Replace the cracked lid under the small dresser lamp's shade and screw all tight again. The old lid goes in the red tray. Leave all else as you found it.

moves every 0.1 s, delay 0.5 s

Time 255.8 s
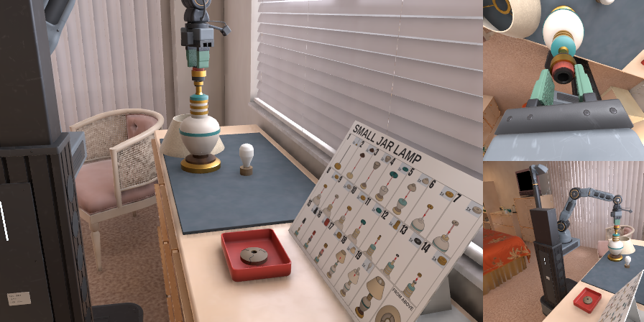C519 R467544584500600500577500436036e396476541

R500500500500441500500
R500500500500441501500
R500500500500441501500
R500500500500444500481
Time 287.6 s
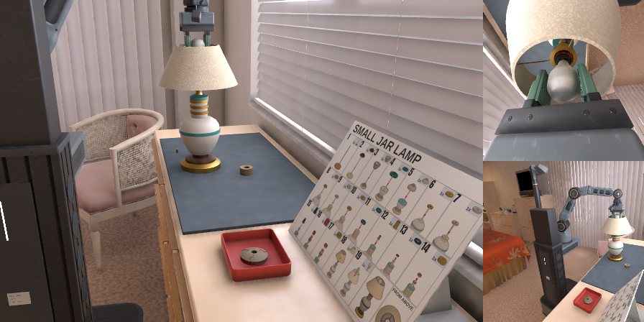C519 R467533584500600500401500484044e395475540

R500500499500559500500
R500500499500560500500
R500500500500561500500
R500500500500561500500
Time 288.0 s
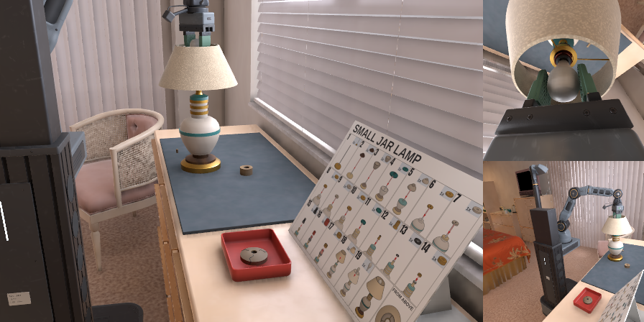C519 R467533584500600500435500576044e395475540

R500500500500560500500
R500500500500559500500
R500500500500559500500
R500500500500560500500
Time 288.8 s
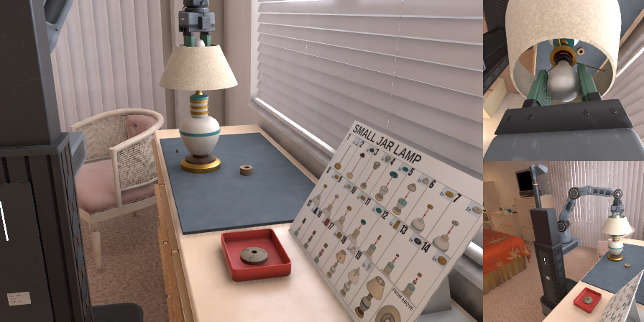C519 R467533584500600500588500547044e395475540

R500500500500535500500
R500500500500513500500
hold
hold
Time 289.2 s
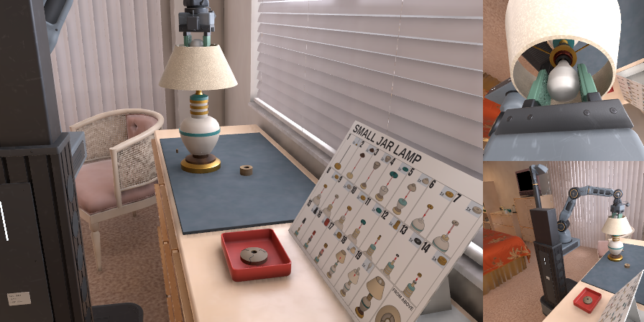C519 R467533584500600500591500459044e395475540

R500500500500500500510
hold
hold
hold
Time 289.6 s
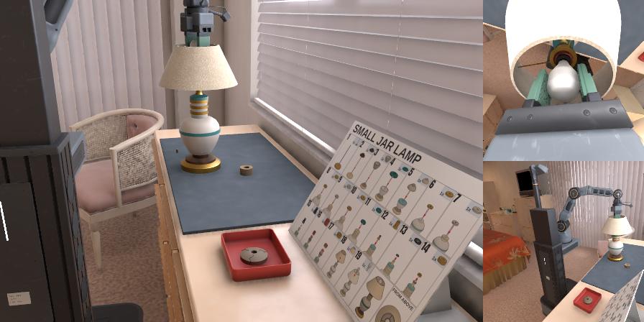C519 R467533584500600500567500425044e395475540

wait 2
R500500500500487500500
R500500500500463500500
R500500500500446500500
R500500500500441500500
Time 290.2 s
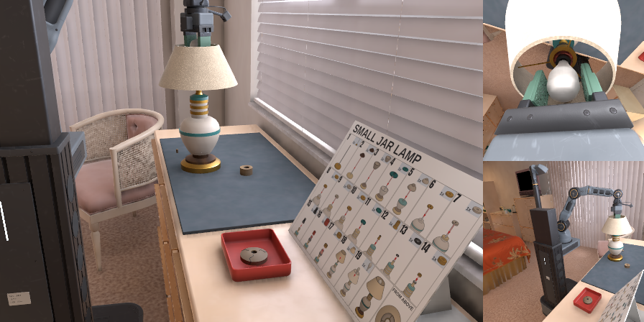C519 R467533584500600500567500425054e395475540

R500500500500440500500
R500500500500440500500
R500499500500440500500
R500499500500440500500
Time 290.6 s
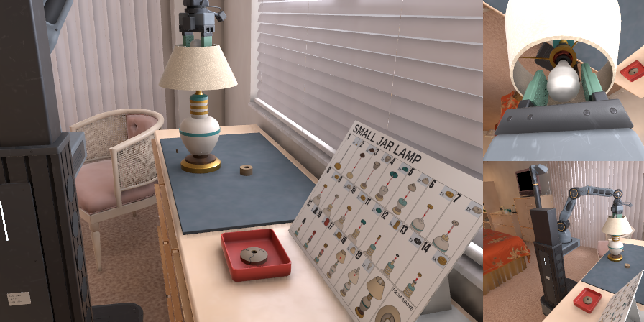C519 R467533584500600500593500464054e395475540

R500500500500439500500
R500500500500440500500
R500500500500440500500
R500500500500440500500
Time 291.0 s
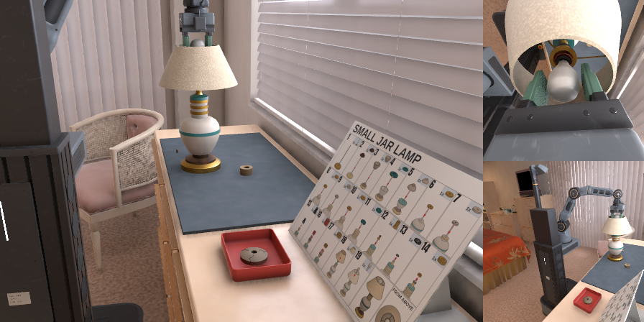C519 R467533584500600500592500540054e395475540

R500500500500440500500
R500500500500440500500
R500500500500440500500
R500500500499440500500
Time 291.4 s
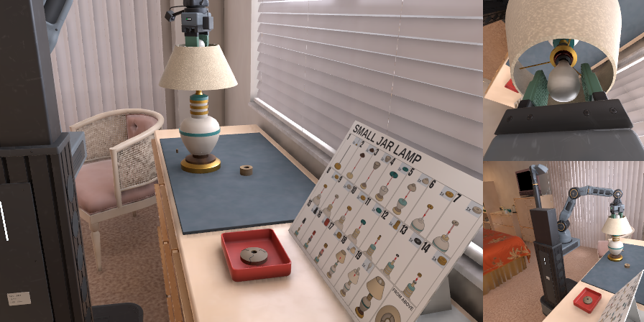C519 R467533584501600500514500599054e395475540

R500500500499440500500
R500500500500440500500
R500500500500440500500
R500500500500440500500
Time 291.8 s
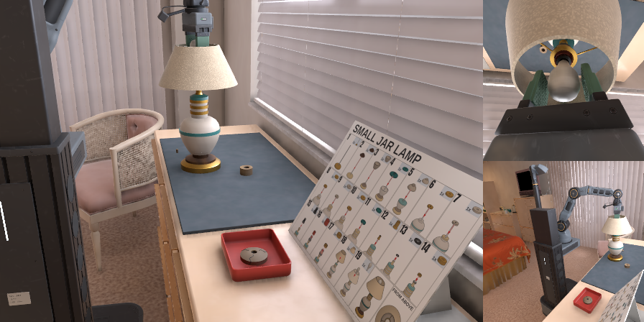C519 R467533584500600501431500573054e395475540

R500500501500440500500
R500500500500440500500
R499500500500439500500
R499500500500440500500
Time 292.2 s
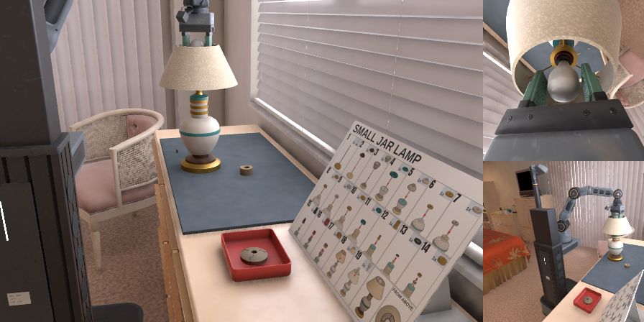C519 R467533584500600500400500492054e395475540

R500500500500440500500
R500500500500440500500
R500500500500453500486
R500500500500477500500
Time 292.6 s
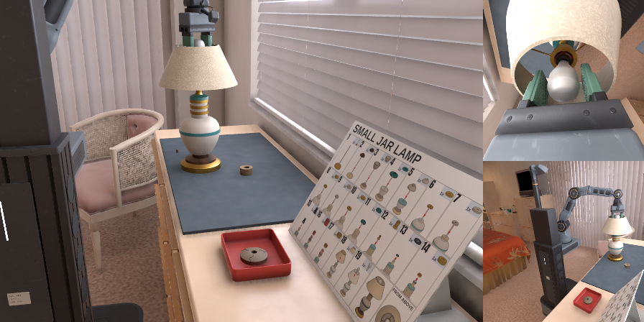C519 R467533584500600500445500417054e395475540

hold
hold
hold
R500500500500500500500
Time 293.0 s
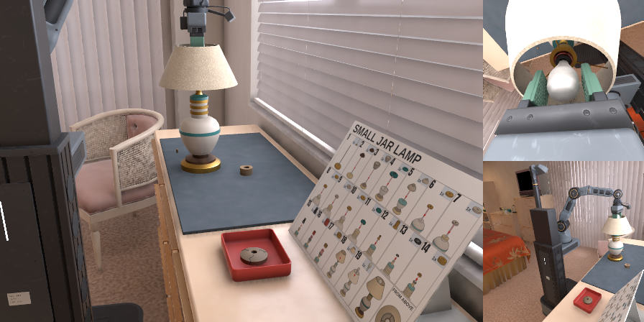C519 R467533584500600500524500403054e395475540

R500500500500513500500
R500500500500537500500
R500500500500554500500
R500500500500560500500
R500500500500560500500
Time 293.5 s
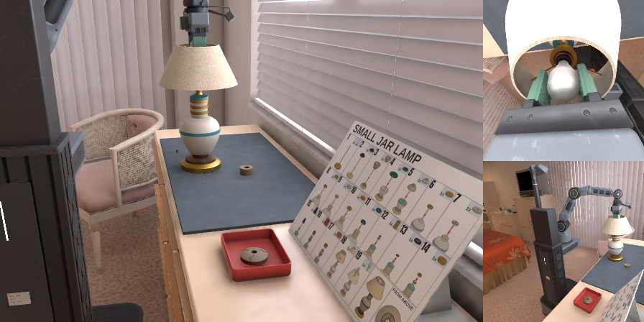C519 R467533584500600500529500404044e395475540

R500500500500560500500
R500500500500560500500
R500500500500560500500
R500500500500560500500
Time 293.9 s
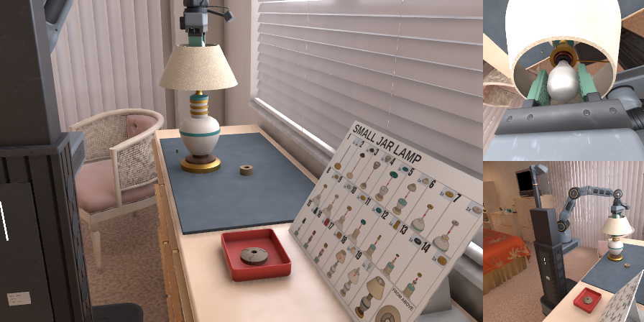C519 R467533584500600500471500404044e395475540

R500500500500560500500
R500500500500560500500
R500500500500560500500
R500500500500560500500
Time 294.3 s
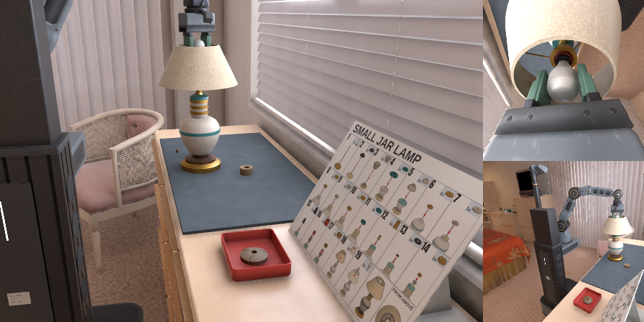C519 R467533584500600500407500463044e395475540

R500500500500559500500
R500500500500560500500
R500500500500560500500
R500500500500560500500
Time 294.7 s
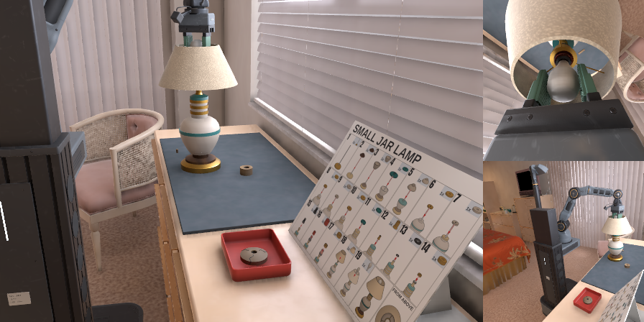C519 R467533584500600500413500550044e395475540

R500500500500560500500
R500500500500560500500
R500500500500559500500
R500500500500560500500
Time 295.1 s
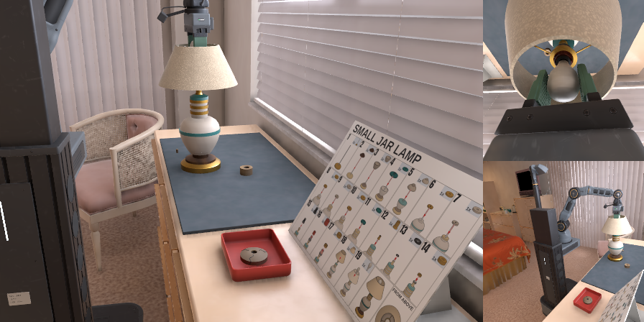C519 R467534584500600500485500599044e395475540

R500500500500560500500
R500500500500560500500
R500500500500560500500
R500500500500560500500
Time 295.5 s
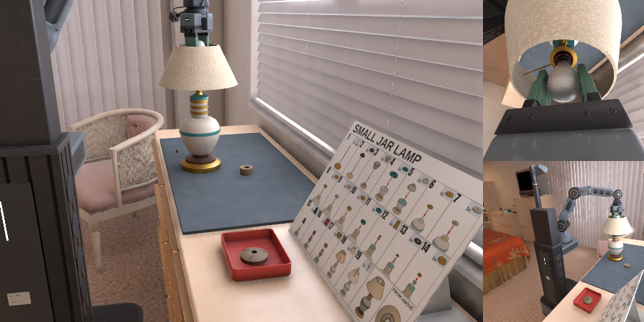C519 R467534584500600500568500573044e395475540

R500500500500559500500
R500500500500547500500
R500500500500523500500
hold
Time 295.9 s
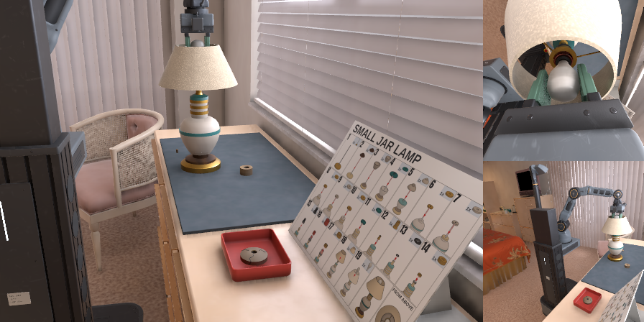C519 R467534584500600500600500491044e395475540

hold
R500500500500500500510
hold
hold
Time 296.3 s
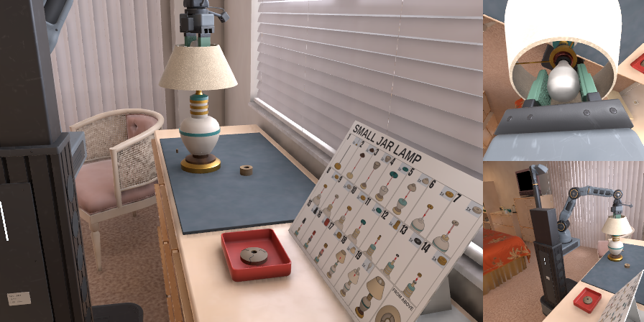C519 R467534584500600500568500426044e395475540

hold
hold
hold
R500500500500495500500
R500500500500475500500
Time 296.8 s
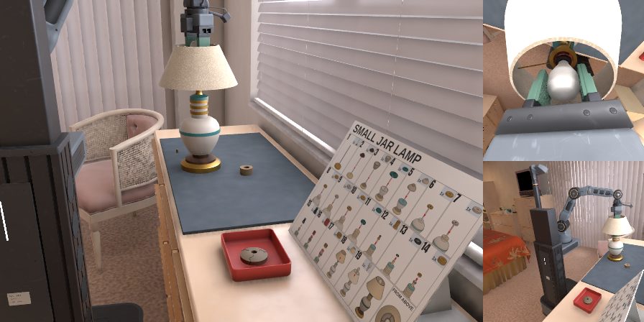C519 R467534584500600500566500425049e395475540

R500500500500453500500
R500500500500442500500
R500499500500440500500
R500499500500441500500
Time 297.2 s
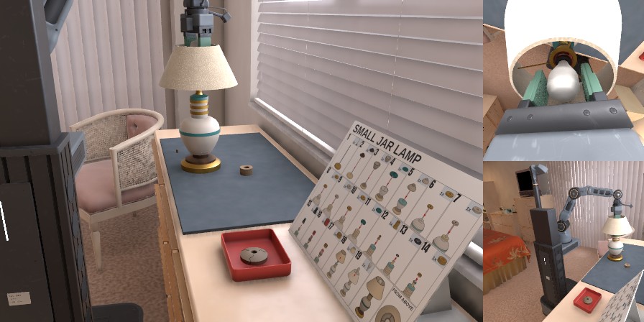C519 R467534584500600500568500427054e395475540

R500500500500440500500
R500500500500440500500
R500500500500441501500
R500500500500441501500
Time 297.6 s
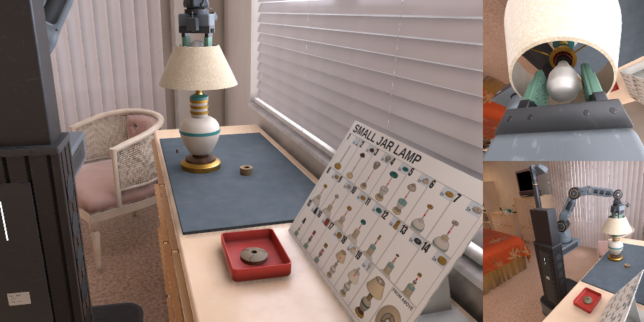C519 R467534584500600500600500497054e395475540

R500500500500440500500
R500500500500440500500
R499500500500440500500
R500500500500440500500
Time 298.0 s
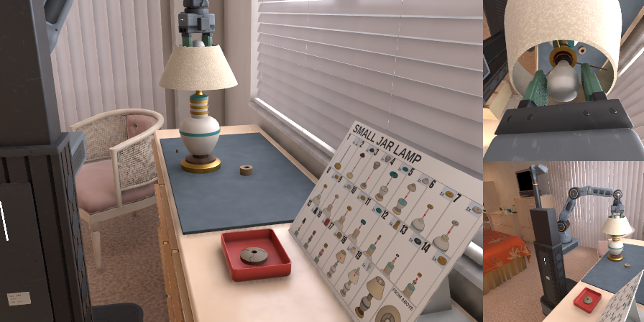C519 R467534584500600500573500569054e395475540

R500500500500439500500
R500500500500440500500
R500500500500441500500
R500500500500440500500
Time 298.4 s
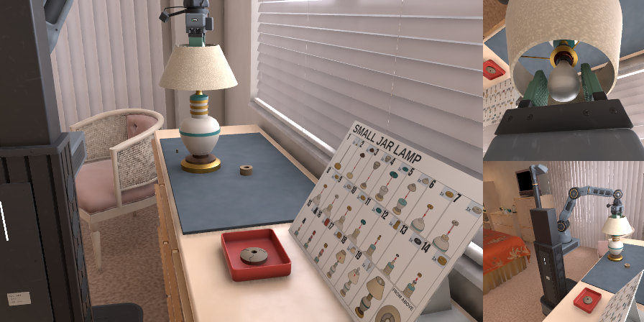C519 R467534584500600500481500598054e395475540

R500500500500440500500
R500500500500440500500
R500500500500440500500
R500500500500441500500
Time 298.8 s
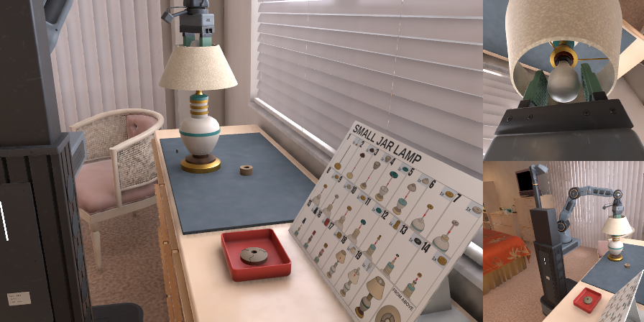C519 R467534584500600500411500546054e395475540

R500500500500440500500
R500500500500440500500
R500500500500440500500
R500500500500440500500
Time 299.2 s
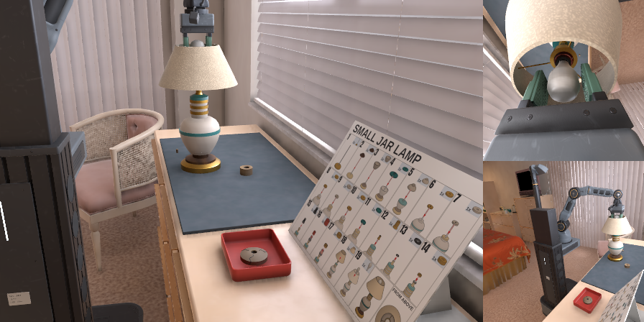C519 R467534584500600500405500469054e395475540

R500500500500444500486
R500500500500465500500
hold
hold
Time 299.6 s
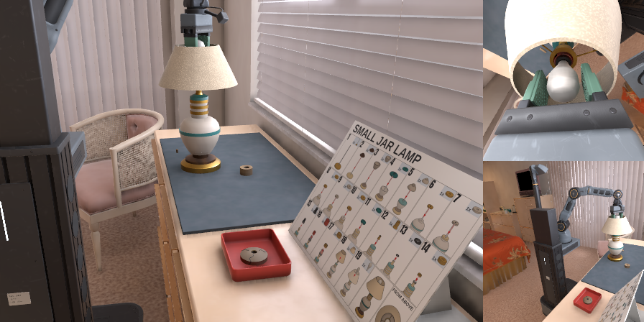C519 R467534584500600500476500403054e395475540

hold
hold
R500500500500504500500
R500500500500523500500
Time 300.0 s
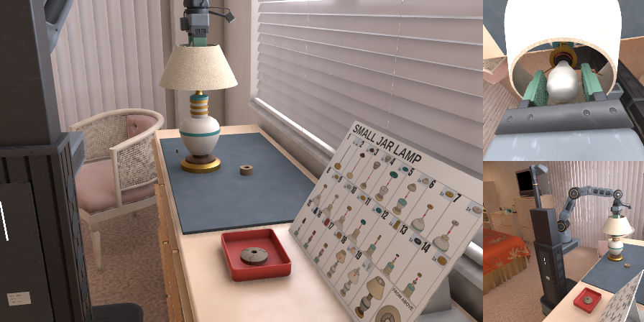C519 R467534584500600500529500404046e395475540

R500500500500545500500
R500500500500554500500
R500500500500557500500
R500500500500557500500
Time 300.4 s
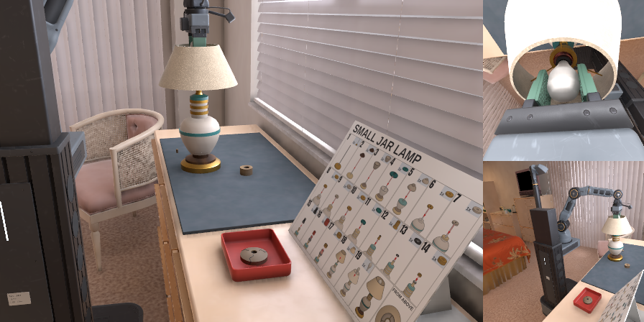C519 R467534584500600500527500404044e395475540

R500500500500557500500
R500500500500556500500
R500500500500557500500
R500500500500557500500
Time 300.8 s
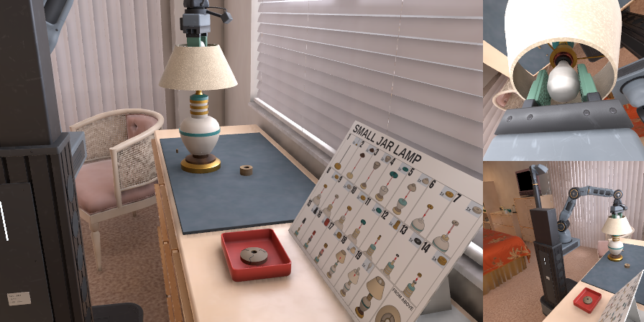C519 R467534584500600500455500411044e395475541

R500500500500557500500
R500500500500556500500
R500500500500556500500
R500500500499557500500
